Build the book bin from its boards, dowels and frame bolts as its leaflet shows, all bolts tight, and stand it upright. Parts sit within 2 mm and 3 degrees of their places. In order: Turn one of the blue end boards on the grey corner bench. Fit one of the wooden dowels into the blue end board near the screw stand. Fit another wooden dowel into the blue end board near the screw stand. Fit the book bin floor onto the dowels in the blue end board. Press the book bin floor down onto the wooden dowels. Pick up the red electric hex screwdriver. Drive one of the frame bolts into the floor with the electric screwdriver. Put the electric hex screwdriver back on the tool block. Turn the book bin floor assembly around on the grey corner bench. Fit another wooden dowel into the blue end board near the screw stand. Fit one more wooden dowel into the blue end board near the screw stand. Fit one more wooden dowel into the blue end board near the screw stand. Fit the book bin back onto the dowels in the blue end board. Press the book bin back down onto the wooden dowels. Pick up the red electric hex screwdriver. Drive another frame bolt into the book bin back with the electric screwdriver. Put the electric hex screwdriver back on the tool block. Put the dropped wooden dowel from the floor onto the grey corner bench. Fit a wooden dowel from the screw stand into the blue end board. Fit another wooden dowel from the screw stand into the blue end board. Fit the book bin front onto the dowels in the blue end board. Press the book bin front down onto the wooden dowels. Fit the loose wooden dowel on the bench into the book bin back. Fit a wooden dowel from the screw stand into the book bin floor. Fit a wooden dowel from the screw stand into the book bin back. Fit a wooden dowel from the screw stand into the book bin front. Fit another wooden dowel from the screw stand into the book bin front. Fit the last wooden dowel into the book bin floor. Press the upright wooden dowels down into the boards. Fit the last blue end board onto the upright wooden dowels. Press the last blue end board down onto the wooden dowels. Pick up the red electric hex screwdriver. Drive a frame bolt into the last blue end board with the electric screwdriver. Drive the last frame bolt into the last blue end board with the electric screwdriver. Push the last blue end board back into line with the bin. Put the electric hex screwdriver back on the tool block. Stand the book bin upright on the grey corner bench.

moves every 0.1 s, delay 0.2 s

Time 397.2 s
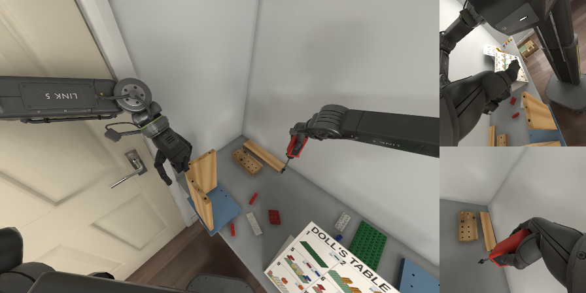C547 R572608355502600500512499599036t514518604i517567606m502566607r488565603l477558592e614541274 L473589311500600501418499557000t562427557i517465553m503457556r492468549l483469546e393530288

B461531501
B456536501
B453539501
B451541501
B450541500
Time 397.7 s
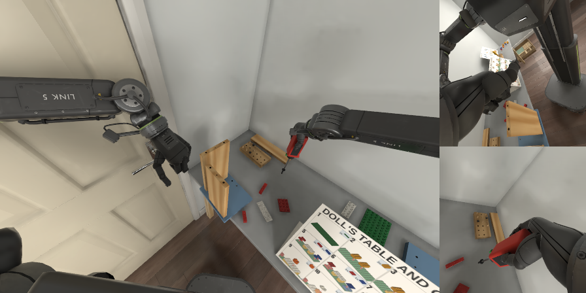C547 R571607355502600501512499599036t514518604i517567606m502566607r488565603l477558592e614541274 L473589310500600501418499557000t562427557i517465553m503457556r492468549l483469546e393530288

B452539500
B455536501
R501499499 B460533501
B467528501
B475521500
